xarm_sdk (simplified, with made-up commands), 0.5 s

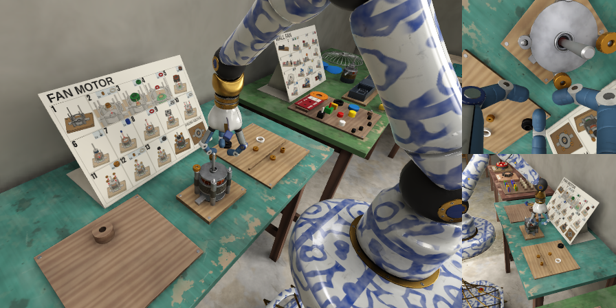R 500 77 99, 1 1 -100, 90 43 1, 30, tips 0 -22 133, 18 17 133, -19 11 133. Base. Camera 64 449 542, 58 -54 -62, -63 -77 8
arm.set_servo_cartesian([499.8, 77.1, 98.8, 179.5, -0.1, 115.5])
arm.set_gripper_position(178)
arm.move_thumb(0.0, -22.4, 132.8)
arm.move_index(17.9, 17.0, 132.6)
arm.move_middle(-18.6, 11.0, 132.7)
base.move(0.0, 0.0, 0.0)

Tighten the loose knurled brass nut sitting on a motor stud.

arm.set_servo_cartesian([486.4, 104.5, 97.3, 179.8, 0.0, 115.7])
arm.set_gripper_position(160)
arm.move_thumb(0.0, -22.3, 132.8)
arm.move_index(19.4, 8.3, 133.2)
arm.move_middle(-18.7, 11.1, 132.9)
base.move(-0.1, 0.0, 0.0)
